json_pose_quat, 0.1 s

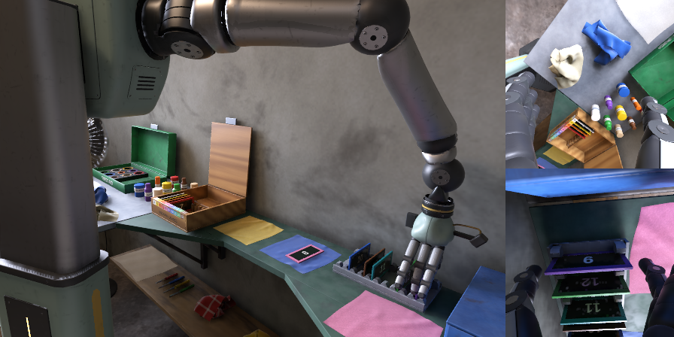R 199 -748 58, 0 0 -100, -90 44 0, 123, tips 0 -71 145, 23 103 129, 0 70 147, -23 102 129. L 368 371 303, -1 0 -100, 97 25 -1, 126, tips 0 76 145, 23 -74 147, 0 -74 147, -23 -74 147. Base. Camera -543 -585 454, 92 32 -24, 33 -94 2
{"right": {"position": [0.199, -0.748, 0.058], "rotation": [0.002, 0.531, -0.847, 0.001], "gripper": 0.123, "thumb": [0.000, -0.071, 0.145], "index": [0.023, 0.103, 0.129], "middle": [0.000, 0.070, 0.147], "ring": [-0.023, 0.102, 0.129]}, "left": {"position": [0.368, 0.371, 0.303], "rotation": [0.004, -0.611, -0.792, 0.002], "gripper": 0.126, "thumb": [0.000, 0.076, 0.145], "index": [0.023, -0.074, 0.147], "middle": [0.000, -0.074, 0.147], "ring": [-0.023, -0.074, 0.147]}, "base": [0.000, 0.000, 0.000]}

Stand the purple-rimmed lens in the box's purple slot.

{"right": {"rotation": [0.002, 0.531, -0.847, 0.002], "gripper": 0.119, "thumb": [0.000, -0.067, 0.145], "index": [0.023, 0.102, 0.129], "middle": [0.000, 0.067, 0.147]}}
